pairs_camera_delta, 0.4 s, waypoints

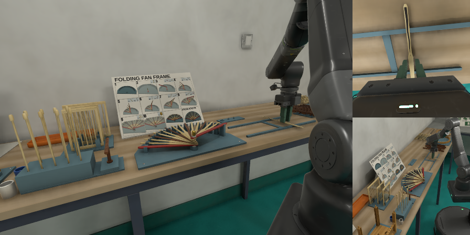R 519 9 783, 5 96 27, 94 -14 32, 21. Base. Camera 266, -6 -96 -27

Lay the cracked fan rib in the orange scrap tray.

position x=+0 y=+6 z=+2 rotation rx=+0.1 ry=+0.0 rz=+0.0 grip=-1 | base forward=+0 left=-1 turn_left=+0.0
